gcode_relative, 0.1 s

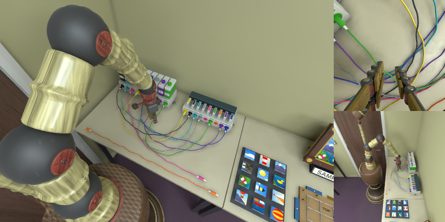R 514 31 918, 7 -6 -100, -65 -76 0, 24. Base. Camera 60 -253 1708, 54 25 -80, 44 -90 2

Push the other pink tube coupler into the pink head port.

G91 G1 X-9.9 Y-20.6 Z-0.5 A-0.1 B-0.1 C-2.8 S24.2
